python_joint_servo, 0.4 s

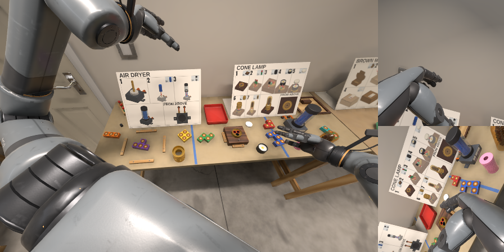R joints 4 61 -10 124 92 -45 88, 530 -149 196, 0 100 -9, 77 -6 -64, 96, tips 17 -13 122, 29 106 123, 6 107 125, -13 40 67. L joints 2 76 46 135 -121 87 -80, 473 305 460, 74 -34 -57, -52 -83 -18, 96, tips 17 13 122, 29 -106 123, 6 -107 125, -18 -107 121. Torso joints 700. Base. Head 28 52. Camera 117 36 588, 54 29 -79, 48 -88 0
right.servo_j([0.069, 1.069, -0.169, 2.170, 1.611, -0.782, 1.544])
right.gripper.move(0.096)
right.move_thumb(0.017, -0.013, 0.122)
right.move_index(0.029, 0.106, 0.123)
right.move_middle(0.006, 0.107, 0.125)
right.move_ring(-0.013, 0.040, 0.067)
left.servo_j([0.038, 1.334, 0.799, 2.348, -2.103, 1.513, -1.394])
left.gripper.move(0.096)
left.move_thumb(0.017, 0.013, 0.122)
left.move_index(0.029, -0.106, 0.123)
left.move_middle(0.006, -0.107, 0.125)
left.move_ring(-0.018, -0.107, 0.121)
torso.move(0.700)
base.move(0.000, 0.000, 0.000)
head.move(0.496, 0.905)

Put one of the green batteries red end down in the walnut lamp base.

right.servo_j([0.098, 1.085, -0.377, 2.151, 1.621, -0.708, 1.697])
right.move_ring(-0.014, 0.040, 0.067)
left.servo_j([0.038, 1.335, 0.800, 2.348, -2.102, 1.513, -1.394])
